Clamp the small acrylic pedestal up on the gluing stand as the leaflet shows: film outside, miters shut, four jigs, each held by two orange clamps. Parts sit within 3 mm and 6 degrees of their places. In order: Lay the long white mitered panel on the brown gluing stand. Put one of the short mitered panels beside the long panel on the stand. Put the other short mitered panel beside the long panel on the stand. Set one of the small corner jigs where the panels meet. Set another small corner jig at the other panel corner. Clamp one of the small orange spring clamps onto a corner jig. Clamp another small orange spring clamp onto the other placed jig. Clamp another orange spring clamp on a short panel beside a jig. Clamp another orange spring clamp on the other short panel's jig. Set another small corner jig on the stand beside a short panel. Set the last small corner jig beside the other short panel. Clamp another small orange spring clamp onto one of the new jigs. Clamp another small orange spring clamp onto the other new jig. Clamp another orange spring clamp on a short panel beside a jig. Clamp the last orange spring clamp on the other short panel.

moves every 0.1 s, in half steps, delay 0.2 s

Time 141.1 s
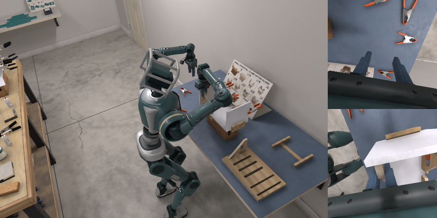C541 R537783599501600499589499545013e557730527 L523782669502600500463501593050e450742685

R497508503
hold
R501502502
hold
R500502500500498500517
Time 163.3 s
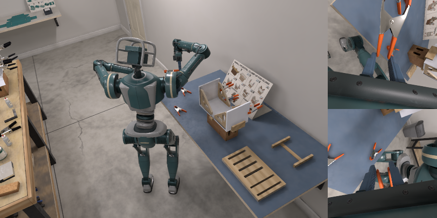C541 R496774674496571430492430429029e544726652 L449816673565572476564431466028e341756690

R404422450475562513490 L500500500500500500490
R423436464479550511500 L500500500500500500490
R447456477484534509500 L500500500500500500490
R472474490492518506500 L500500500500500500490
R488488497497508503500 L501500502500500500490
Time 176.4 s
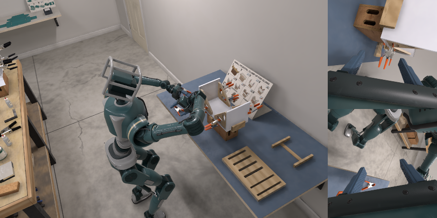C541 R488780562431568524432427511080e513729476 L513799611576533443522406475079e401781671

hold
hold
B502503499
B506509496
B511517493
B514523490
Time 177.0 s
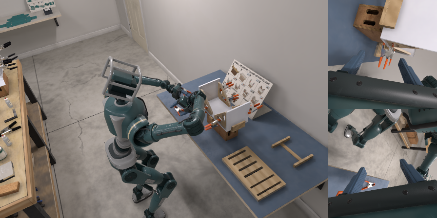C541 R488780563431568525432427511080e513729477 L513799612576533443521406474079e402781673

B514524490
B511518492
B506509496
hold
hold
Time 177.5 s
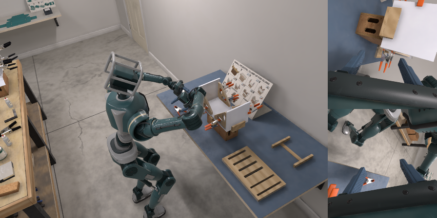C541 R490780573432568526433427513080e512729485 L516799621574533441521406474079e407781684

hold
hold
hold
R501512513499494494500 L502498521502494506500
R504526529501486487500 L505496548506484515500
R508546553499476477500 L507492586510472524500
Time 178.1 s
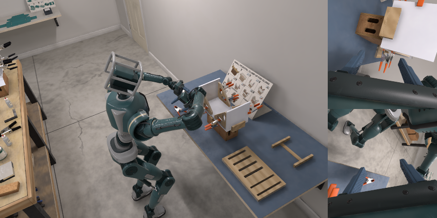C541 R490780572432568526432427513080e512729486 L516799621574533441521406474079e406781684

R514562572498468466500 L507492612514464533500
R515572585500464459500 L510488633517458539500
R516576591501462456500 L510486644518454542500
R518574592503460457500 L506486645519452544500e522452501
R519574594506460458500 L504488640519452544500e538450497
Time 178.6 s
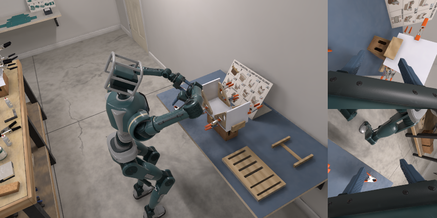C541 R492795589448585510415448493080e514727515 L518797647575558469553419475079e406769687

R519574599510460458500 L502494634517454545500
R519572599513462460500 L500506620515454544500
R519570594516464462500 L495534589508454544500
R516572587515466465500 L492564556502454545500
R513572564510476474500 L489596524495454544500
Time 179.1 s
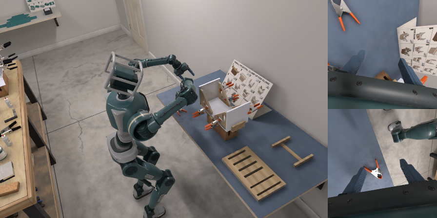C541 R497816617482598504412486454080e508734544 L518797684547588508588453500079e418760684

R509568540506486484500 L489612505492454543500e575522463
R508556518505492491500 L488616497490456543500e580526454
R505538507 L489602496491460539500
R500520500 L489576496493468529500
L492550497495480519500
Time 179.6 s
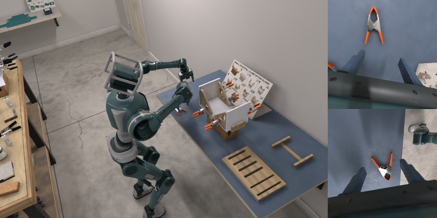C541 R499831626494599508418500442080e504743555 L516822687508599512593488536079e438766674

L497524497498490510500
hold
hold
hold
R500510500 L501510502
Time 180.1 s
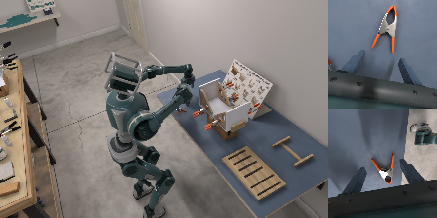C541 R499832626494599509418500442080e504743555 L514831686495599509588501548079e444769669

R502524499 L500524500
R501542497 L501542497500502500500
R501552497 L503552497
R499552498 L501552497
R500544500499498498500 L500542500501502497500
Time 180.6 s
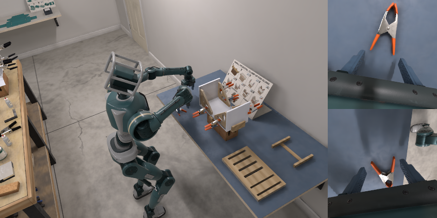C541 R499840626494599509418500442080e504748556 L515839686495599509588501547079e445773667

R499532498e503532503 L500530500
R500520500500500500500e507526495 L500520500500500500500
R502510499e505514496
hold
hold
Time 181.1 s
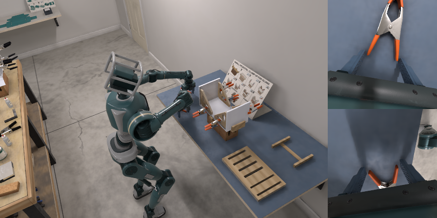C541 R499847626494599509419500442080e505754556 L515846686495599509588500547079e445776666

hold
L500500500
R498498501
R499498503
R497498503
hold
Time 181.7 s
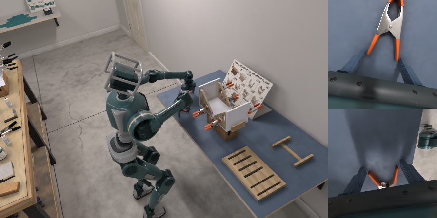C541 R499847626494599509419500442080e505754557 L515846686495599509588500547079e445776666

hold
hold
R500500500500500500460 L500500500500500500460
R500500500500500500460 L500500500500500500460
R500500500500500500460 L500500500500500500460
R500500500500500500490 L500500500500500500460
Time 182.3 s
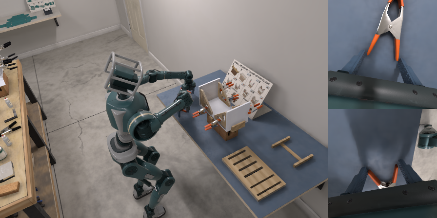C541 R499847626494599509419500442069e505754557 L515846686495599509588500547070e445776666

R500500500500500500490 L500500500500500500490
R500500500500500500490 L500500500500500500490
R500500500500500500490 L500500500500500500490
R500500500500500500490 L500500500500500500490
R500500500500500500490 L500500500500500500490
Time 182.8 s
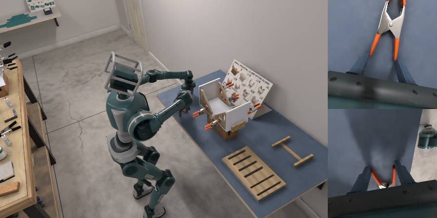C541 R499847626494599508419500442053e505754557 L515846686495599509588500547055e445776666

R500500500500500500490 L500500500500500500490
R500494500500500500490 L500496500500500500490
R500484500500500500490 L500486500500500500490
R498468496500496500490 L500468500502502499490
R495452489501484502490 L497452497502504499490
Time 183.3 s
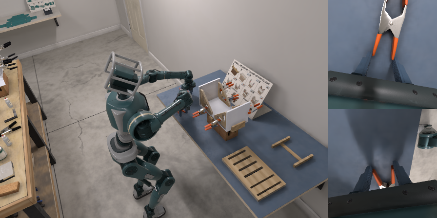C541 R499846626494599508419500442049e505753557 L515845686495599509588500547047e445776666

R492442475501468502490 L491442493500508500490e482466525
R487438460503450501490 L487436490503514501490
R482438449503436503490 L483434486503518501490
R480438443502428504490 L479436483503520501490
R479438442502424504490 L479436483503520501490
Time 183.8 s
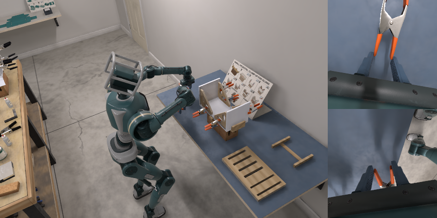C541 R495830617489599507449500414040e509743547 L512828683497599512593499536041e439768673

R478438440502424504490 L480436485503520501490
R480440439502424504490 L480436485503522501490
R479440437500424504490 L479436483501522502490
R483442435498424505490e506488473 L479436483501520502490e481466511
R493444433499424503490e508482453 L479436483503520503490e482464510
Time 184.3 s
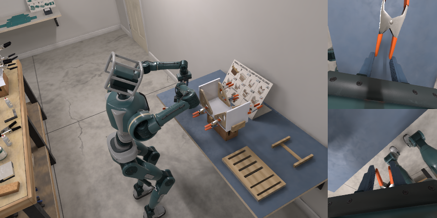C541 R490814601484599498516500401033e514737533 L506811679499599515598499518033e432761678

R505448430499424503490e508484448 L479436483503520503490
R516454426497424503490e508488444 L481436482503522501490
R524458424497424503490 L480438478503522501490
R528460425497426503490 L480442469503522501490
R532460423496426502490 L483448446504526500490
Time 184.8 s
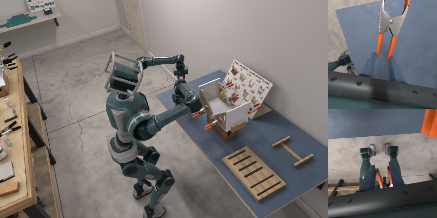C541 R493802584487598487571500429030e516733519 L501796674501598518600499500029e428752680

R532458423496424502490 L486454421504532500490
R533460425496424500490 L484460398504536500490e510468489
R533460425496424500490 L485462385504536498490e516454482
R533460425496424500490 L484464378506538498500e525456476
R534458427496424500490 L485466376506538498500e532454469
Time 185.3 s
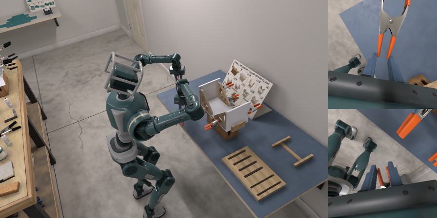C541 R502791564498597478600499490027e516732502 L496784653507597521596499471026e429745678

R537458429495426498490e483492431 L488468377504538498500e535448461
R538456431495426498490e473482427 L487468375504538498500e539452455
R541458434495424498490e469488424 L485466376504540498500e544462450
R545456437497424497500e466496421 L485466376503540497500e548466444
R545454439498424494500e463504420 L493472379503540497500
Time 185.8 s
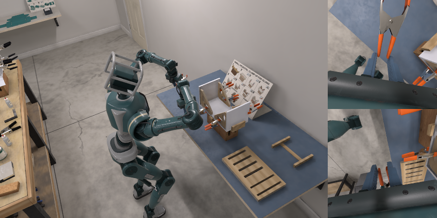C541 R512780546515596478583500555024e511730483 L492776620517596522580500440025e439733668

R545454439498424494500e462514423 L504486387503538497500
R545458443498424494500e464528426 L519506402502538495500
R544466446498424494500e466540432 L536528421502536495500
R541486454498424494500e466544436 L541538443502530495500
R539512464498424494500 L536532463503522497500
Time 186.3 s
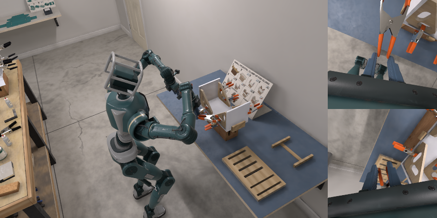C541 R525768529530595494523499597023e501735462 L496776591528595517552500415025e451729652

R534534472499426494500 L522520480501514497500
R529548481501428493500 L509508492
R522548486500440496500
R516536491500458496500
R508520494499476498500
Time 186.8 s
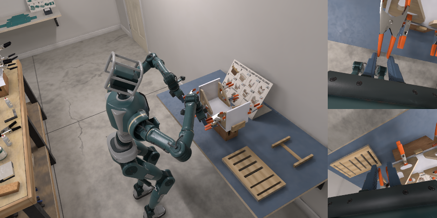C541 R532778524531594513463500593023e493749449 L500779587531594515544500410025e455732648

R504508498499488498500
hold
R500500500
hold
L500500500
L500500500500500500506
hold
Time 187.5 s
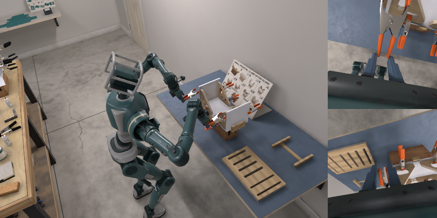C541 R533780523531594515455500589023e491751447 L500779587531594515545500410025e455732648

L500500500500500500490
L500500500500500500490
L500500500500500500490
L500500500500500500490
L500500500500500500490
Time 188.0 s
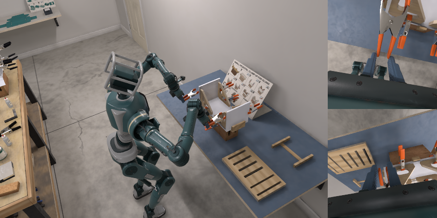C541 R533780523531594515455500589023e491751447 L500779587531594515545500410027e455732648

L500500500500500500490
L500500500500500500490
L500500500500500500490
L500500500500500500490
L500500500500500500490
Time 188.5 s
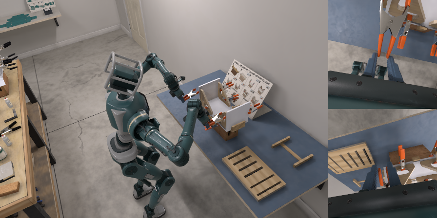C541 R533780523531594515455500589023e491751447 L500779587530594515545500410023e455732648

L500500500500500500490
L500500500500500500490
R500502500 L500500500500500500490
R500508500498500505500 L500508500498500505490
R497518499494498511500 L497518499496502511500
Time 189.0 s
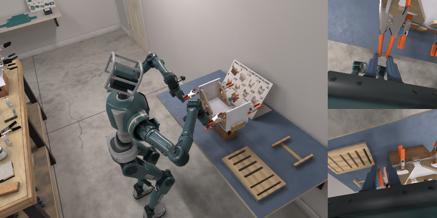C541 R533780523531594515455500589023e491751447 L500779587530594515545500410020e455732648

R499530498487496521500 L498532501492504521500
R499538498485496526500 L500540500490504526500
R505534502486496523500 L506536504491502524500
R511526506489496516500 L511526506492502517500
R518514507494498507500 L517512510
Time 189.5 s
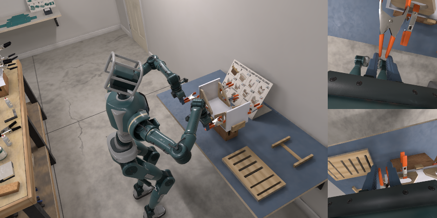C541 R533787523514599506453501588023e496749452 L500787587514599508542501409019e457739649

R522504510499500503500 L523504512499500503500
R523500512 L522500510
R520500511 L519500509
R517500508 L517500508
R511498504 L511500504
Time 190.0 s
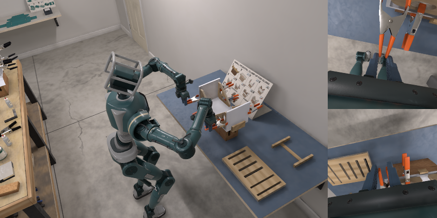C541 R538789526509599504452501588023e501747457 L506789590510599506542501409019e458741649

R505498502
hold
L500498500
hold
hold
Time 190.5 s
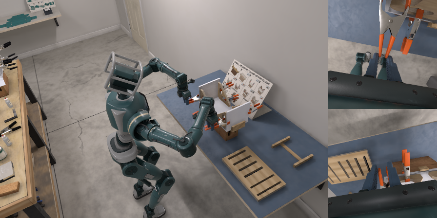C541 R540789527510599504452501588023e501747458 L507789590510599506542501409019e458742649

hold
hold
L501498502
hold
R500500500500500500527 L501498502500500500531
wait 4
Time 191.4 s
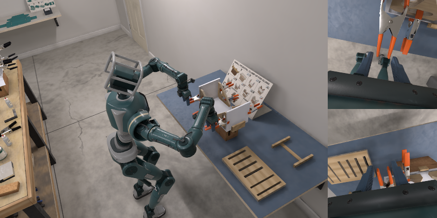C541 R540789527510599504452501588050e501747458 L507788591510599506542501409050e458741649

hold
R498490501 L499490498
R497476499 L497476497
R493458494 L490458498
R484448487 L481446495
R468446472 L458446494e483464507
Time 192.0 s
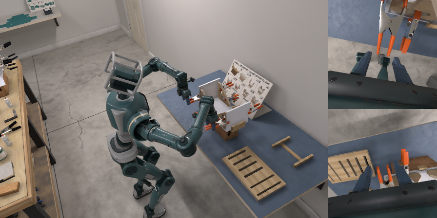C541 R539784526510599504452501588050e501746458 L506784590510599506542501409050e458739648

R452450455 L434450489
R440456441 L416458488
R435466436 L412466488
R446476447 L426476491
R464486463 L449484494
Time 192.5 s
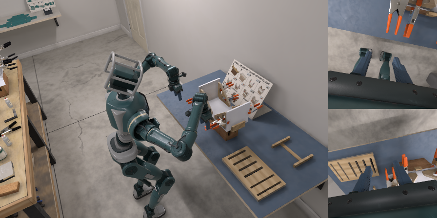C541 R525771513511599504452502588050e493748449 L487771588511599506542501409050e453731652

R484494483 L477494497
hold
hold
R500500500
hold
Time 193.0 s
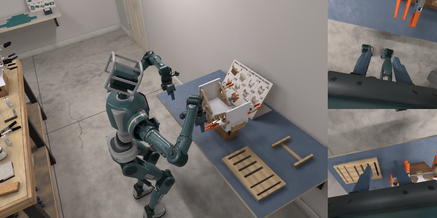C541 R522770509510599504452502588050e489751446 L483770587510599506542501409050e451730653

hold
hold
hold
hold
hold
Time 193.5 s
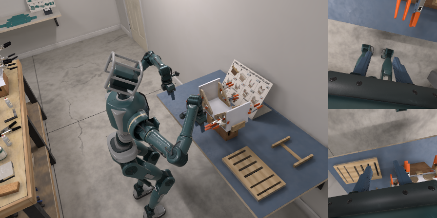C541 R522770509510599503452502588050e489751446 L483770587510599506542501409050e451730653

hold
hold
hold
hold
hold
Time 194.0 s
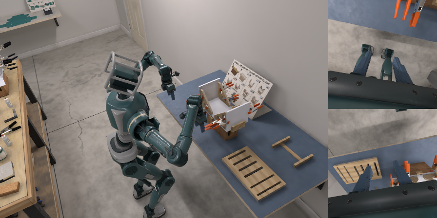C541 R522770509510599503452502588050e489751446 L483770587510599506542501409050e451730653

done
